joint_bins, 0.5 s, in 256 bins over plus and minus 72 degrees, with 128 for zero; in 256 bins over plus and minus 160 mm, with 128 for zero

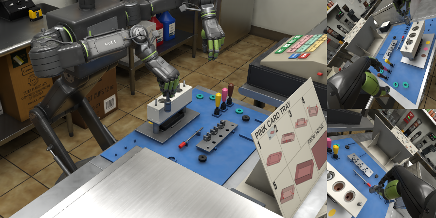R joints 109 39 -95 113 72 -74 67, 491 -92 217, 2 0 -100, 98 20 2, 0, tips 15 36 125, 16 57 126, 6 45 63, -10 42 56, -22 42 51. L joints 92 74 -72 118 94 -70 11, 433 258 220, 0 -1 -100, -82 58 0, 55, tips 15 -12 125, 24 -82 125, 6 -82 125, -10 -40 66, -21 -39 60. Torso joints 380. Base. Camera 1179 -1021 908, -51 67 -55, 79 61 0

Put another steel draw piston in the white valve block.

135 104 132 132 131 115 155 0 128 128 128 128 128 128 128 128 128 128 128 128 128 128 128 128 128 128 128 128 128 128 147 128 128 128 128 128 128 128 128 128 128 128 128 128 128 128 128 128 128 128
